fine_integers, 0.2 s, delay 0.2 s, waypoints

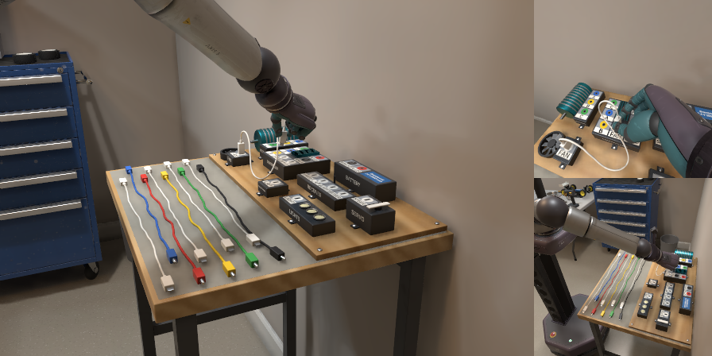R 693 83 921, 0 62 -79, 100 0 0, 1, tips 19 36 124, 16 59 126, 7 45 62, -10 43 56, -22 42 50. Base. Camera 265 -842 1190, 36 87 -34, 92 -39 -2
69258,8265,92065,-18388,-18346,-6348,70,1865,3646,12449,1562,5926,12550,666,4506,6239,-1006,4308,5586,-2205,4174,5044,0,0,0

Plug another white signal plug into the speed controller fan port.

69659,8905,90599,-18320,-18236,-6565,67,1766,5246,11849,1862,4326,11950,662,4512,6323,-1064,4241,5568,-2163,4150,5062,-14,16,6
